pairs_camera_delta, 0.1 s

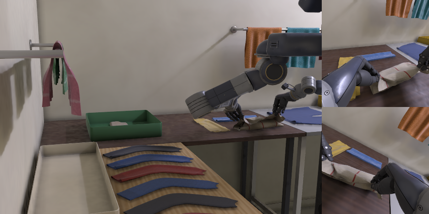R 599 30 1866, -29 89 35, -25 -42 87, 0, tips 14 41 125, 21 51 126, 4 49 125, -12 47 122, -27 49 109. L 416 48 1837, 59 67 45, 25 38 -89, 0, tips 12 -40 126, 20 -50 125, 3 -50 126, -13 -47 122, -27 -49 109. Base. Camera 468, 0 -98 -19

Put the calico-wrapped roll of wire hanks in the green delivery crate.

R: position x=+2 y=+13 z=-4 rotation rx=+1.8 ry=-0.1 rz=+0.6 thumb thumb_x=+3 thumb_y=+20 thumb_z=-8 index index_x=-1 index_y=-12 index_z=-5 middle middle_x=+1 middle_y=-4 middle_z=-2 ring ring_x=+0 ring_y=+1 ring_z=+0 little little_x=+0 little_y=+0 little_z=+0 | L: position x=+1 y=+7 z=-3 rotation rx=+0.9 ry=-0.5 rz=+0.9 thumb thumb_x=+4 thumb_y=-22 thumb_z=-8 index index_x=-1 index_y=+12 index_z=-5 middle middle_x=+1 middle_y=+5 middle_z=-3 ring ring_x=+0 ring_y=+0 ring_z=+0 little little_x=+0 little_y=+0 little_z=+0 | base forward=+0 left=+0 turn_left=+0.0
